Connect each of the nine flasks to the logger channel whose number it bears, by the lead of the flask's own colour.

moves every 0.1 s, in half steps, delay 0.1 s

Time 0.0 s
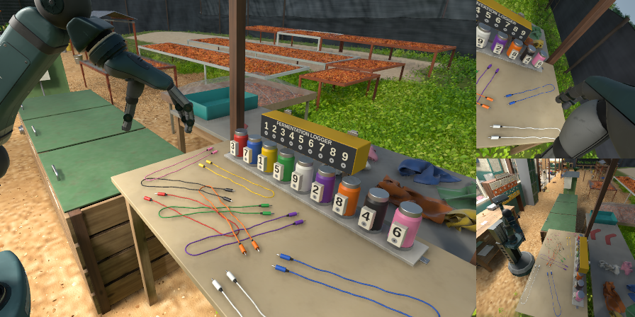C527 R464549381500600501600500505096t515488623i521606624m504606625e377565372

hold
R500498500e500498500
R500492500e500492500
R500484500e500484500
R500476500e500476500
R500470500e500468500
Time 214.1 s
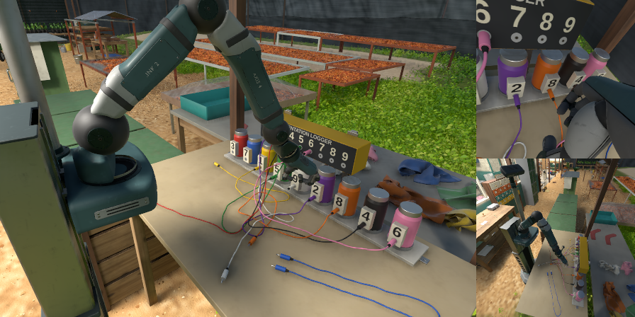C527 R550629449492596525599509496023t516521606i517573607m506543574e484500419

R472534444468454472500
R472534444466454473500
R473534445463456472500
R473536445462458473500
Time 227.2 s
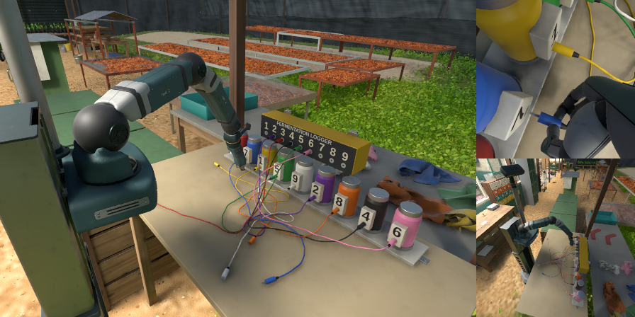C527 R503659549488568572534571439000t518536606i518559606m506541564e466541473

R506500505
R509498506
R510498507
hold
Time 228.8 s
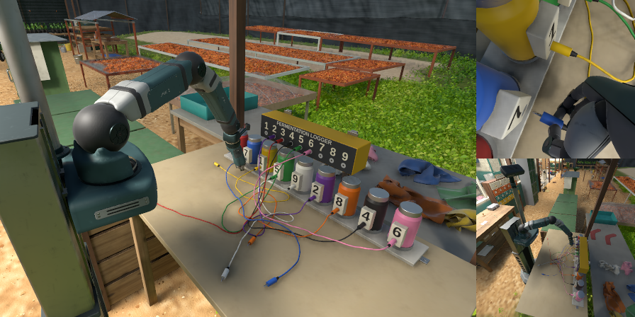C527 R501659548488568572535571439000t516537605i518559607m506541564e466539473

R501496502488490504500
R503496500492492503500
R504498502496496501500
R505500504
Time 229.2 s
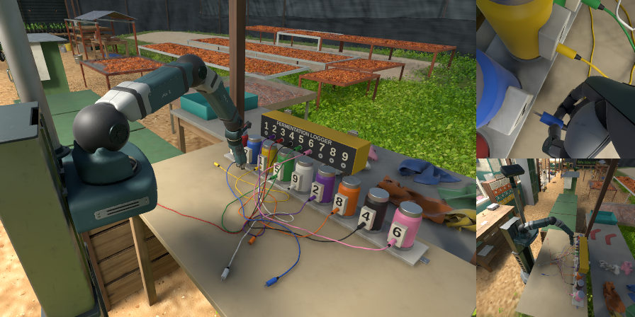C527 R502658549482573566537567436000t516537605i518559607m506541564e466542473

R507500507
R509500506
R509498506
R506500505
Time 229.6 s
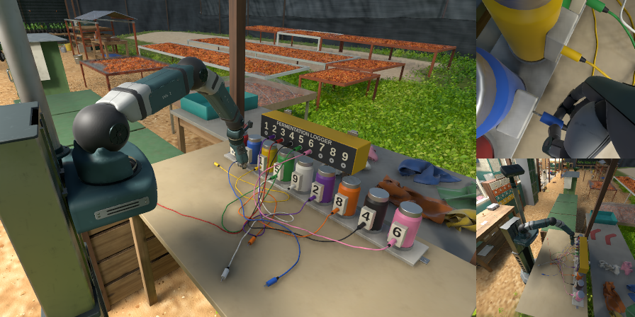C527 R503658550482573566537567436000t516537605i518559607m506541564e467544473

R506500505
R506500505
hold
R504498502
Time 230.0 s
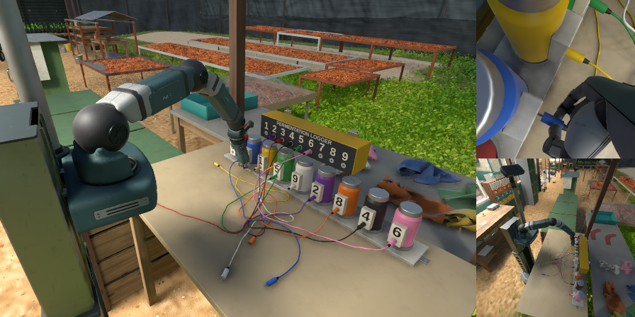C527 R504658551482573566537567436000t516537605i518559607m506541564e467545474

hold
hold
hold
R507498507
R511498509
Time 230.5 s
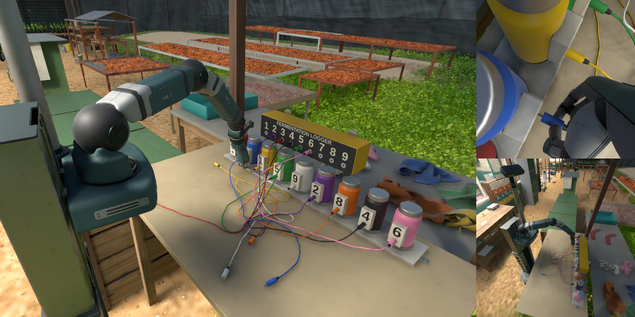C527 R504658551482573566537567436000t516537605i518559607m506541564e467545473

R515498511
R514498512
R514496512500500500500
R514496512
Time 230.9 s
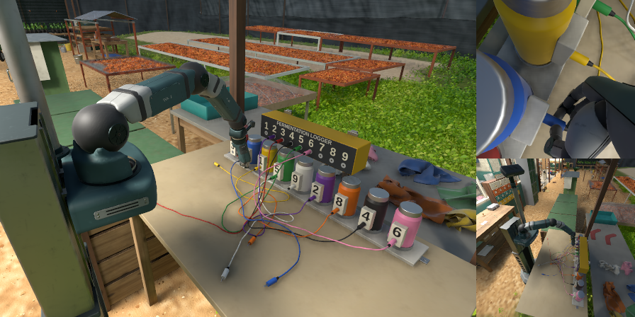C527 R506659552482573566537567436000t515537604i518560607m506541564e468548474

R513496511500502500500
R510496510
R509494509
hold
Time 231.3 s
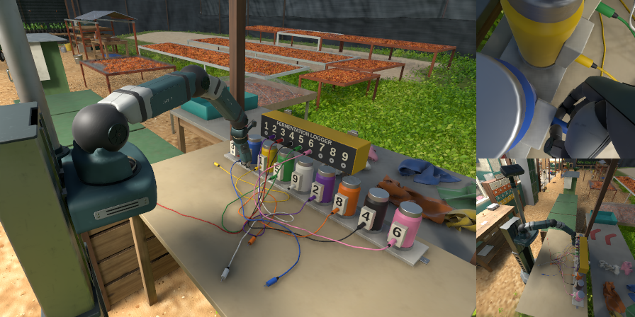C527 R507659553482573565536567435000t515537604i518560607m506541564e468549474

hold
R503496505500500500500t502506497i501493497
R501498502t501500500i500499500
R501498502t500498500i500502500
R501500502t500496502i500503500
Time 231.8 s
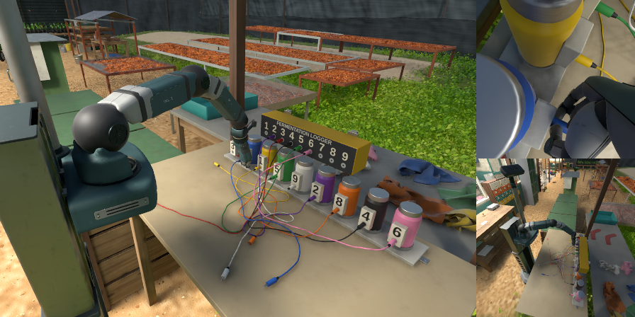C527 R507658553482574565536567435000t515537604i518560608m506541564e468549474

R496502498503494498500t500496501
R493504493507490495500t500498500
R491504491508490494500t500499499
R493504490507492495500t501498500m500501504
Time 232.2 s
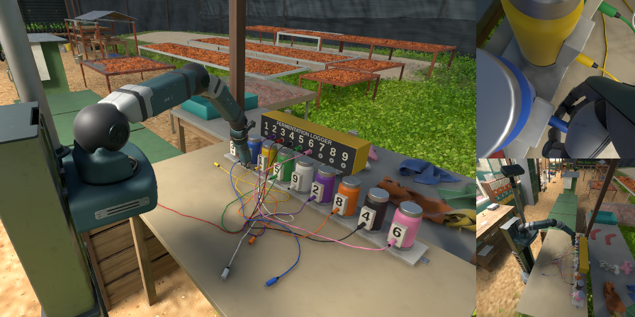C527 R506659552481572567541568439004t515533605i518563608m506541564e468546473

R495502493503494498500t502497501m501501506
Rm501501506
Rm500501505
Rt501499501i500501500m500502504
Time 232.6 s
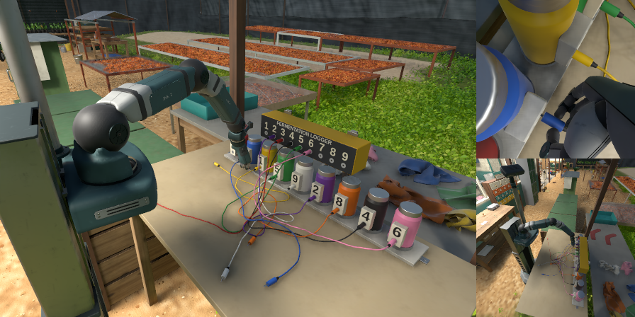C527 R505659551480571568544568442007t516531606i518563608m506542570e468544473

Rt501504500i500495500m500502503
Rt501504500i500495500m500501502
Rt500504500i500495500
Ri500501500
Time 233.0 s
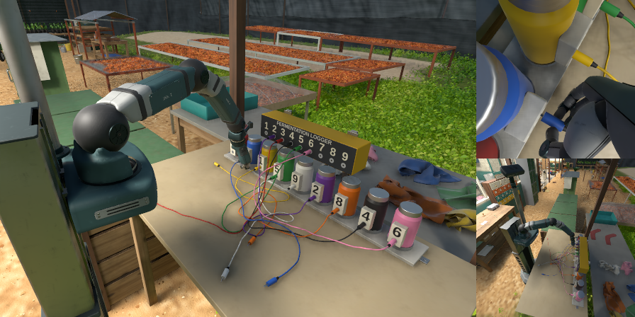C527 R505659551480571568544568442004t517533606i518561608m506543574e468545473

Rt501502499i501496498
Rt502510494i503488493m500500497
Rt502518489i504480488
Rt502519488i503481487m500500497
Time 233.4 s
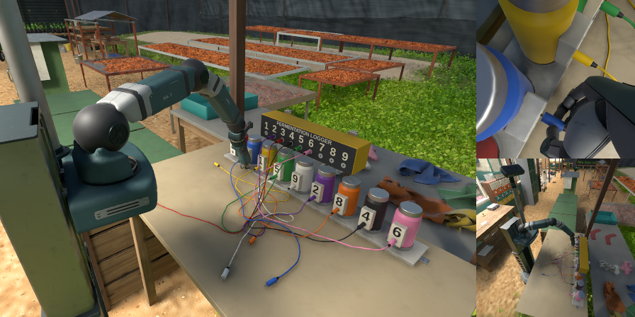C527 R505659551480571568544568441001t518535605i520558607m506543572e468545473

Rt502520488i503480487m500500497
Rm500500497
Rm500500497
Rm500500497
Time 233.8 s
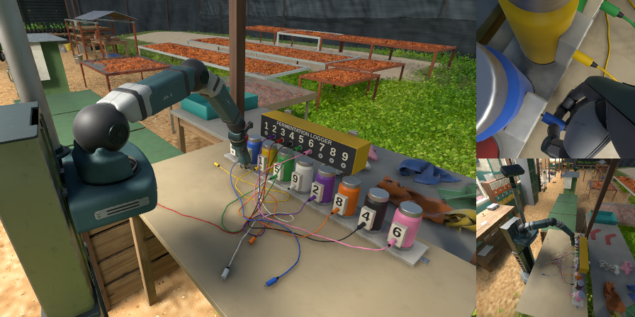C527 R505659551480571568544568441000t518536605i519558607m506543569e468545473

hold
Rm500500497
hold
hold
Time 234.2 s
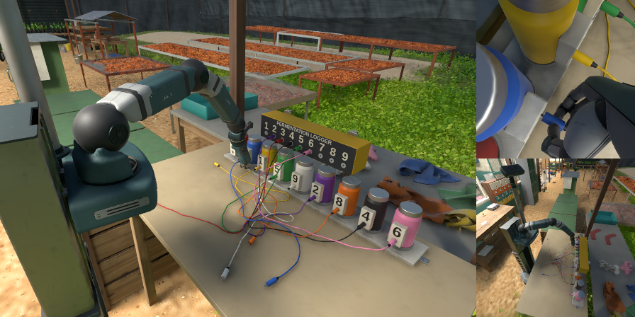C527 R505659551480571568544568442000t518537605i519558607m506544565e468545473

Rm500501498
R503500500
R505500504
R507500507
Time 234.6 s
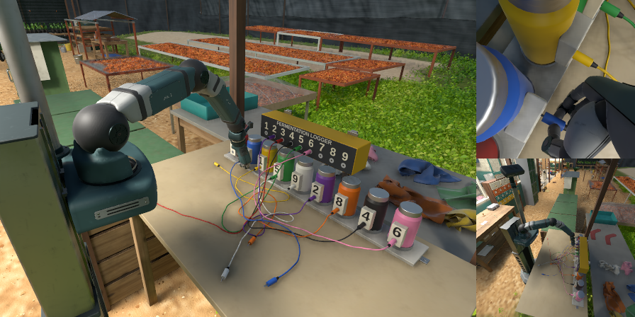C527 R505659551480571568544568441000t517537605i518558607m506544563e468545473

R511498509500502500500
R513498511
R511498512
R512496514500500500500
